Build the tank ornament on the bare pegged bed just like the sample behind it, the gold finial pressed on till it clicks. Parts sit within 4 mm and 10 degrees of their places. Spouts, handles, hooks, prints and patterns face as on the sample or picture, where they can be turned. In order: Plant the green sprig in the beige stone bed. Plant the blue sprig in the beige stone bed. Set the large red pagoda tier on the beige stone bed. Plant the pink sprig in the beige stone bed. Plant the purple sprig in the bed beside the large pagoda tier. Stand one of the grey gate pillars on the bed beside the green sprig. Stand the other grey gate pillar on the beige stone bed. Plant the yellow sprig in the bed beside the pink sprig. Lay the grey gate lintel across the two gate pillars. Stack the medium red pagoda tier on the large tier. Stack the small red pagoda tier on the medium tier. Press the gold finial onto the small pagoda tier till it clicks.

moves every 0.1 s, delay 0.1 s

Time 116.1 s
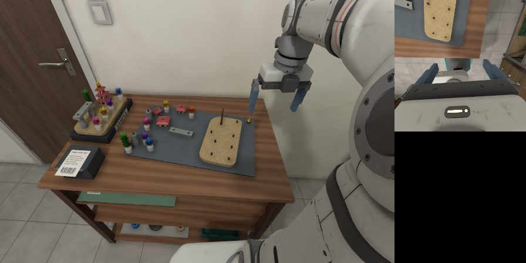C545 R554579356500600500600500504110e536510264

hold
R496499501501500500500
R490498502502501500500
R478495505504501500500
R466493508507502500500
R456491511510503500500
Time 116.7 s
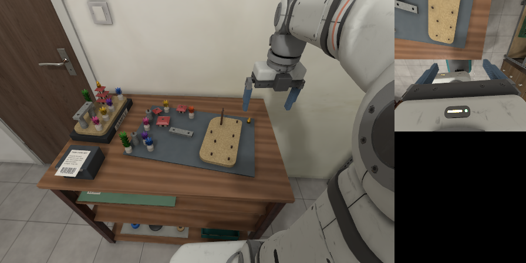C545 R546577358500600506600500503110e536510262

R451490512511503500500
R450489513511503500500
R449489514511503501500
R450489513511503501500
R451489512511503501500
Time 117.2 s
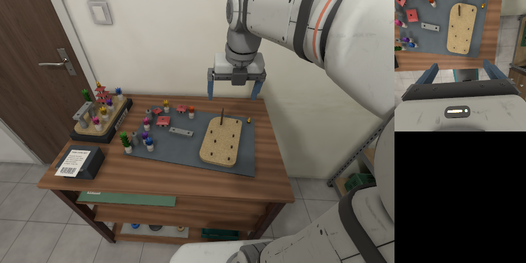C545 R521572365502597524600499497110e538510258

R459490511509502501500
R470493508506501501500
R483496505504501500500
R492498502
R497499501
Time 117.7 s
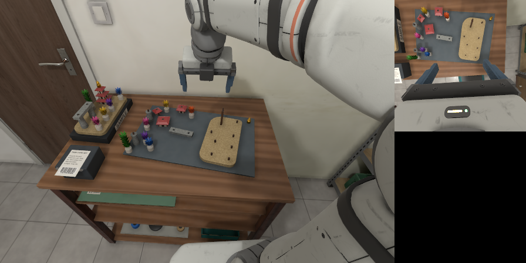C545 R507569368503594534600499494110e538510260

hold
hold
hold
R497498499
R492499499501500500500
R479509500503500500500
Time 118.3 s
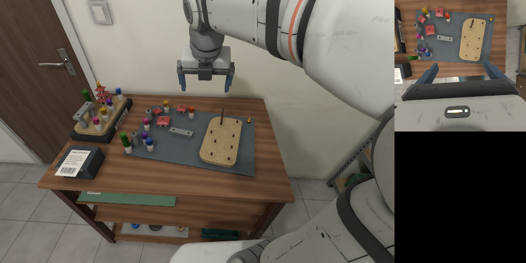C545 R506569368502594534600500494110e538510260

R466521501504499500500
R457529501505499500500
R454531502506499500460
R453532501506499500460
R453532501506499500460
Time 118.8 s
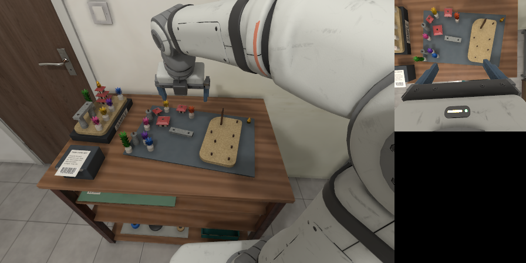C545 R487581369503591542600500495110e534510268

R453531502506499501460
R454531502506499501460
R454531502506499501460
R453532501506499500461
R453531501506498500500
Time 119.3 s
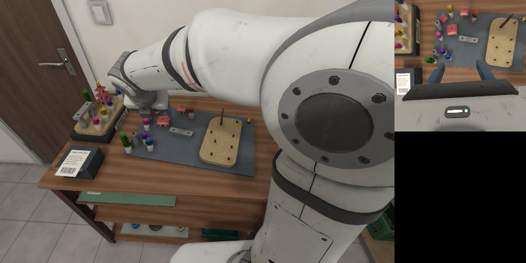C545 R463597370502586551600500496068e521512279

R453531502506498500500
R454531502506499501500
R453531502506499501500
R453531501506499500500
R457530501506499500500
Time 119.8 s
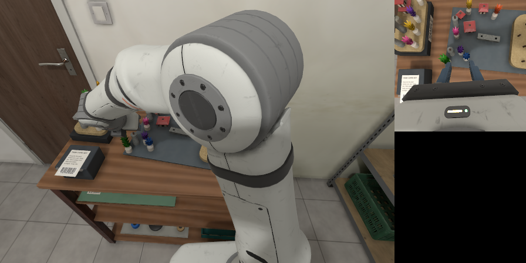C545 R439613371501580560600500498043e501519289

R469526503
R482520504502499501500
R493511503
R498505501
R500501500500500500500
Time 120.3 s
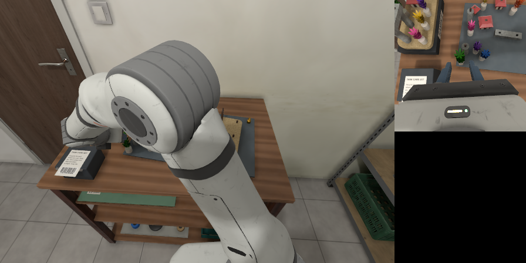C545 R427624372501577564600500499043e491525293

hold
hold
hold
R501506503
R500513506
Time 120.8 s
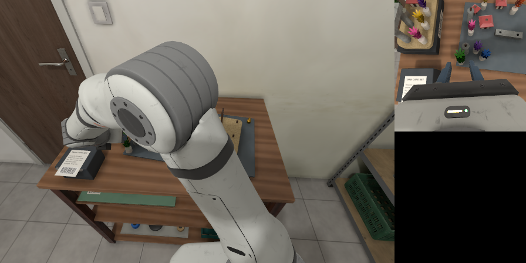C545 R427625373501577564600500499043e491525294

R500523509
R500528511
R501533512
R500534513501500500500
R500534512
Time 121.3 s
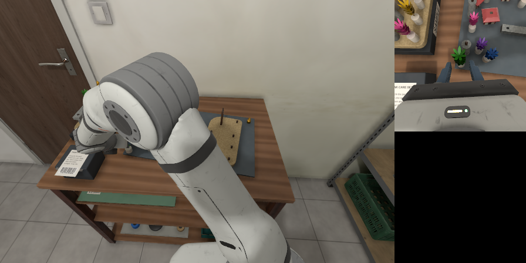C545 R428639378501577564600500498043e484532300

R500532512
R500527510
R500520508
R500511504
R500505501
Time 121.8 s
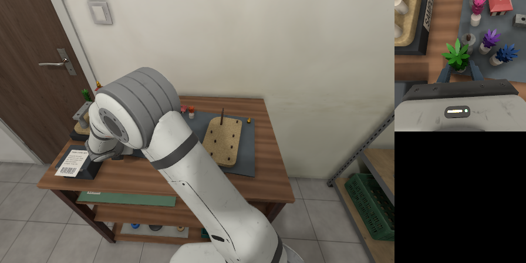C545 R428652383501576565600500498043e479539306

hold
hold
R500499500500500500494
hold
hold
R500500500500500500494
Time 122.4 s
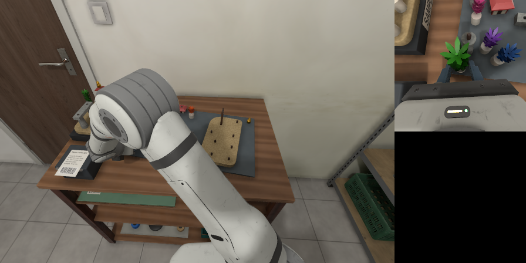C545 R428652383501576565600500498037e479539306

hold
R500500500500500500494
hold
R500500500500500500494
hold
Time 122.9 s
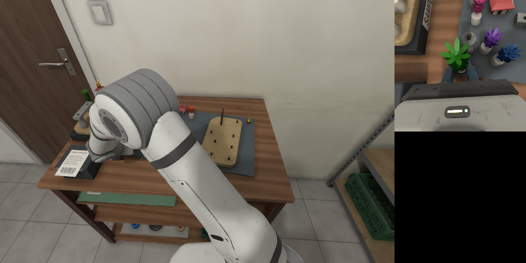C545 R427652383501576565600500498028e479539306

hold
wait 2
R500492500
R501483500500500500504
R504468500
R509459502500502500500
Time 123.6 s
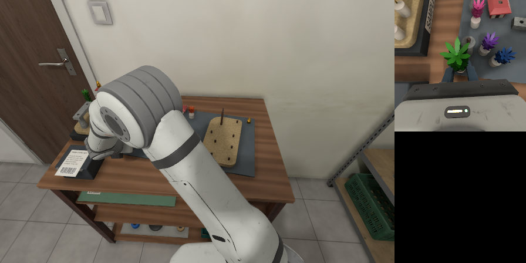C545 R428646383501576565600500499027e482536304

R521457506500504500500
R535464509500506500500
R548479512500508500500
R554492514500509500500
R556501515500509499500
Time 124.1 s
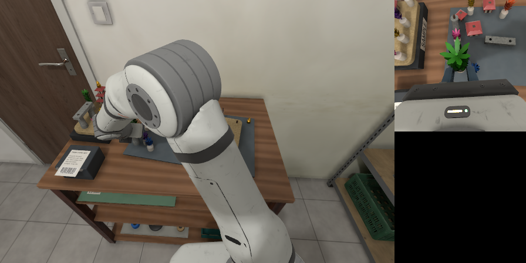C545 R447631388507576564599501488027e495526302

R556503515500510499500
R556504514500510500500
R556504514500510500500
R557504514500509500500
R557503515500509500500
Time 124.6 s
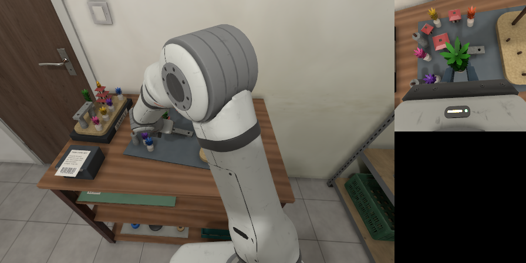C545 R476633395518577562596500472027e506523304

R556504514500510500500
R556504514500510500500
R556504514500510499500
R556504514500509499500
R552507513500509500500
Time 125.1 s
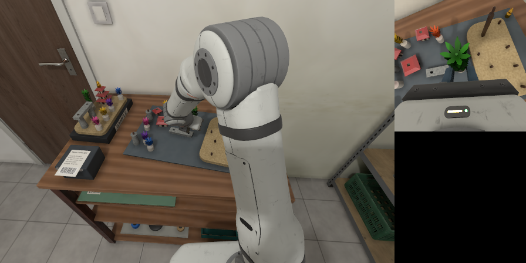C545 R505635402528577558590500456027e515522309

R546510512501508500500
R531515508501506500500
R515517504
R504512501
R501506499
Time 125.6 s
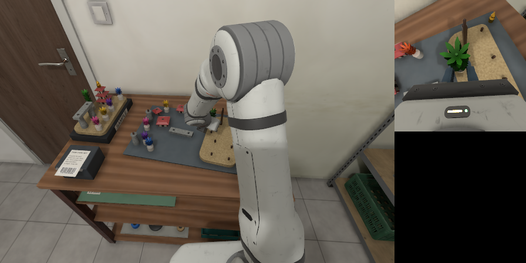C545 R519642405533576556586501449027e519525316

hold
hold
hold
R500501500
R499504500
R499506500
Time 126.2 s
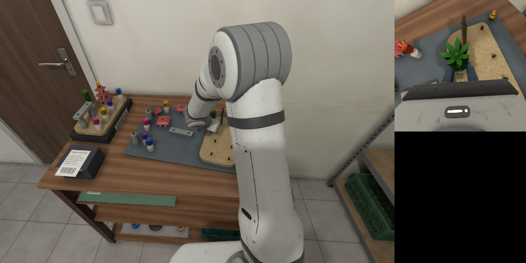C545 R519643405533576556586501449027e518526316

R499507500
R500508499
R500508499
R500508500499500500500
hold
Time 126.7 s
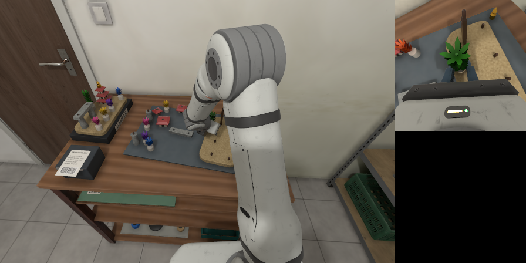C545 R518645405533576556586501448027e517527318

R500506500
hold
hold
R500508500499500500490
R500511500
R500514500
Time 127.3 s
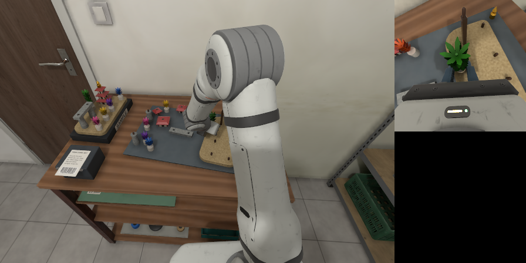C544 R518646406534575557586500448027e517527319

R500516500
R500515500
hold
hold
R500509500
R500507500
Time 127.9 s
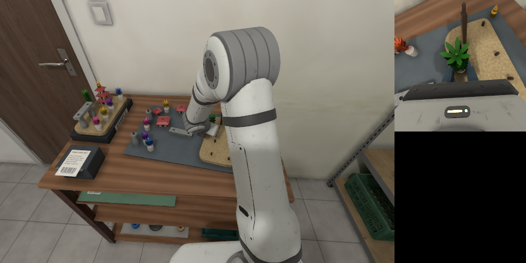C544 R518647406534575557586500448027e516528320

R500504500
R500501500
R500500500
R500500500499500501513
hold
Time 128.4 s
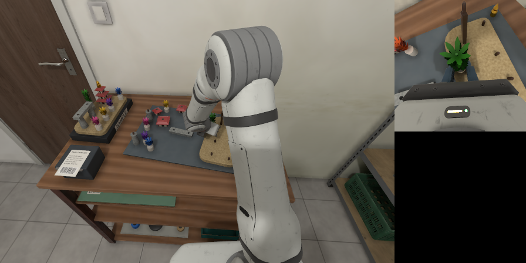C545 R518647405533576556586500448029e517528319

hold
hold
R500498500
R499493498
R497485495
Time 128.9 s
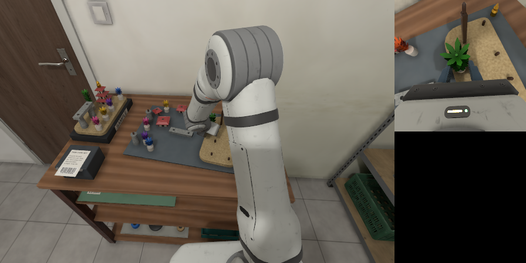C545 R518646405533576555586500448040e517527318

R494471490
R490460486500499500500
R482456482499497500500
R472461480497495500500
R460474480495492501500
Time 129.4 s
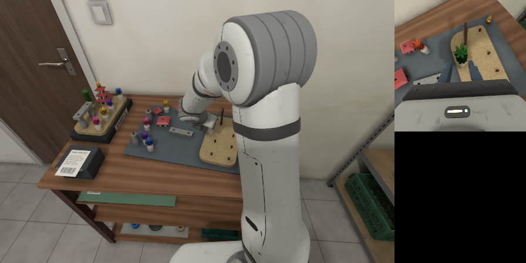C545 R511628398531577555588500452040e520518303

R451487481494490502503
R447500483494488502500
R445508484493487502500
R445512485493486502500
R445512485493487502500
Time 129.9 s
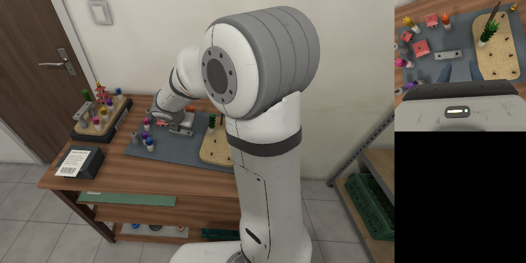C545 R484627389517584551596498471043e514518298

R445511484493487502500
R445511484493487502500
R446511484493486502500
R449512485493487502500
R463513490495491502500
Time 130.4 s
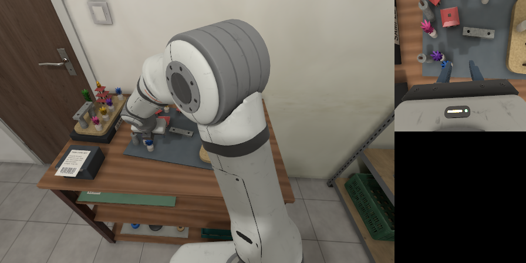C545 R456633381504590543600499494043e503522301

R479513496497495501500
R493509500
R498504501
hold
hold
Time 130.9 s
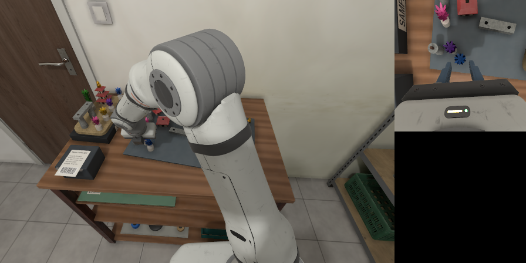C545 R451637380501591541600500499043e500525303

hold
R500507501
R500516503
R500526505
R500531507500500501500
R500530506
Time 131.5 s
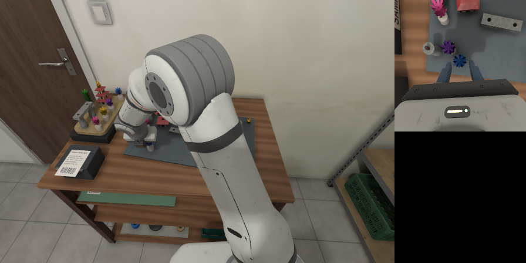C545 R451646382501591541600500499043e496528308

R500524505
R500513503
R500505502
hold
hold
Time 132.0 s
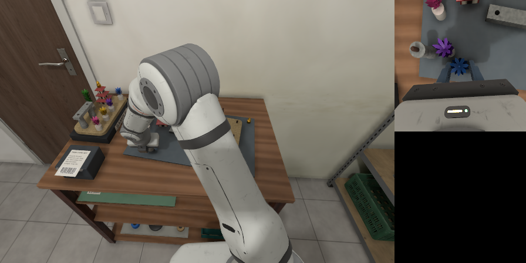C545 R451653384500591541600500499043e494532311

R500500500500500500460
R500500500500500500460
R500500500500500500460
R501500499500500500465
hold
R500500500
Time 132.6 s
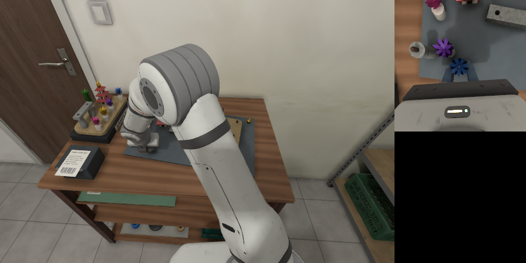C545 R451653384500591541600500499027e494532311

hold
hold
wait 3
R500493500
R500484500
R500468500
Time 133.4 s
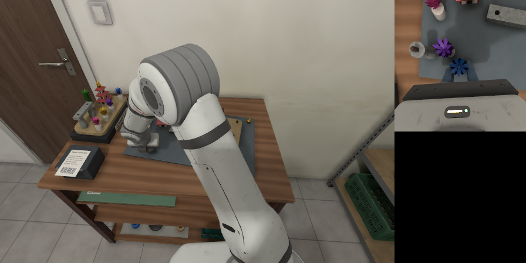C545 R451652384500591541600500499027e495531310

R501456500
R503448500
R507447502500499500500
R518452507500497500500
R530461511500495499500
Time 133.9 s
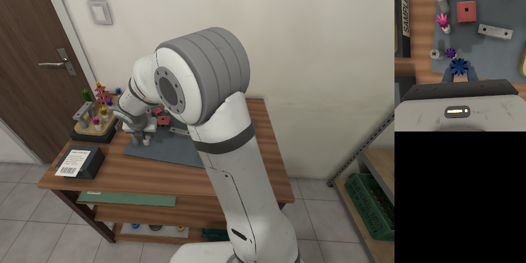C545 R453628384500591541600501500027e505521301

R541474516500494500500
R547486518500493500500
R551494520500493500500
R551497520500492499500
R551498520500492499500
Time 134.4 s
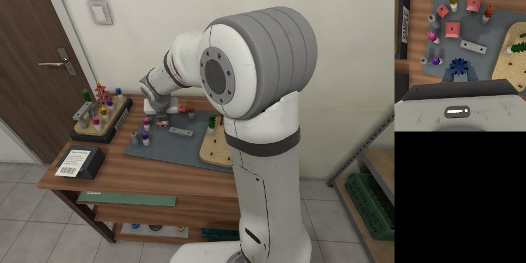C545 R475618393495591540599501511027e518517298

R551498519500492499500
R551498519501493500500
R551498519501493500500
R551498520500492500500
R551498520500492499500
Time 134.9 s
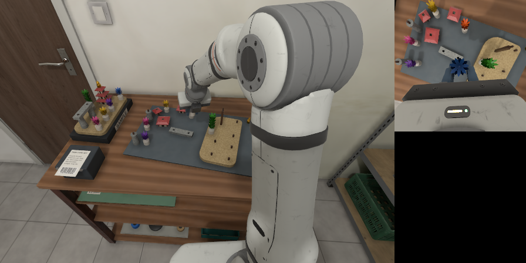C545 R501618402489591540597501525027e528517301

R551498520500492499500
R551498519500492499500
R551498520500492500500
R551499520501492500500
R551502519501492500500
